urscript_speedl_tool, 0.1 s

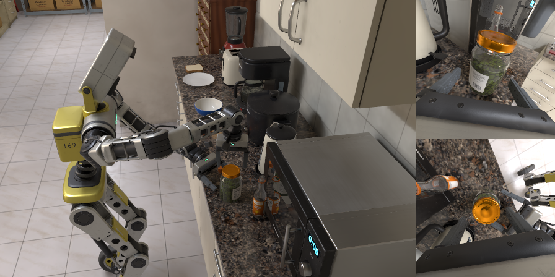R 89 877 1148, 2 100 0, -100 2 9, 87. L 62 983 1176, 69 31 -65, -69 0 -73, 106. Camera 1042, 0 55 83, 100 0 0

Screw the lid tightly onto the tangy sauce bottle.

speedl(in_tool([0.122, -0.017, 0.045, 0.62, 0.00, -0.90]), a=5) # right
rq_move(60) # right
speedl(in_tool([-0.002, -0.021, -0.150, 0.06, -0.31, -0.40]), a=5) # left
rq_move(18) # left
